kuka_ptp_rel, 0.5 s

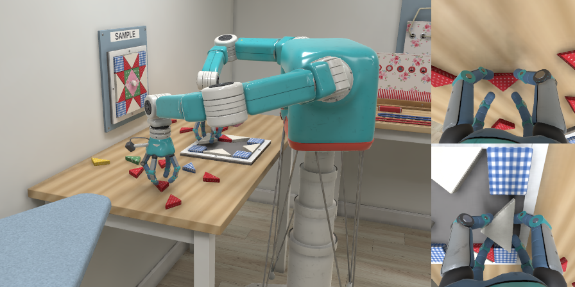R joints 83 47 -89 114 -96 73 -34, 387 -142 34, -1 0 -100, 47 -88 0, 44, tips 0 -30 122, 27 0 122, 0 27 122, -31 0 122. L joints 72 54 -76 93 -96 79 38, 494 246 30, 1 0 -100, 96 -29 1, 49, tips 0 32 122, 30 0 122, 0 -30 122, -30 0 122. Torso joints 404. Base. Camera 266 1468 535, 5 -95 -31, -100 -6 1

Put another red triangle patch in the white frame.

R: PTP_REL {A1 -1.04, A2 -0.74, A3 -0.66, A4 -0.82, A5 -1.29, A6 -0.70, A7 -0.01}
R: GRIP(29.0)
R: SET_index({index_x 1.0, index_y 0.0, index_z 0.0})
R: SET_middle({middle_x 0.0, middle_y 1.0, middle_z 0.1})
R: SET_ring({ring_x 0.0, ring_y -1.0, ring_z -0.6})
L: PTP_REL {A1 -1.42, A2 -1.00, A3 -0.74, A4 -1.09, A5 -1.37, A6 -1.55, A7 -0.22}
L: GRIP(54.1)
L: SET_thumb({thumb_x 0.0, thumb_y 2.0, thumb_z 1.1})
L: SET_index({index_x 5.7, index_y 0.0, index_z 2.5})
L: SET_middle({middle_x 0.0, middle_y -5.4, middle_z 1.5})
L: SET_ring({ring_x -5.4, ring_y 0.0, ring_z 1.5})
